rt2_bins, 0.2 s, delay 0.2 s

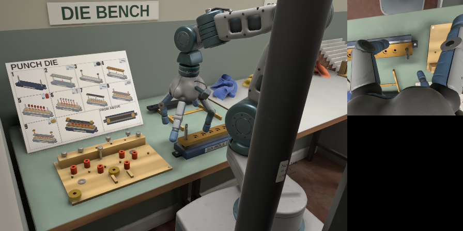R 408 47 97, 0 0 -100, 66 75 0, 109, tips 0 -64 158, 124 0 138, 0 64 158, -124 0 138. Base. Camera -296 411 514, 81 -37 -44, -40 -92 4

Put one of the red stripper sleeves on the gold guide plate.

0 127 173 129 128 128 117 138 128 135 128 128 128 128 128 122 128 128 128 128 128 128 128
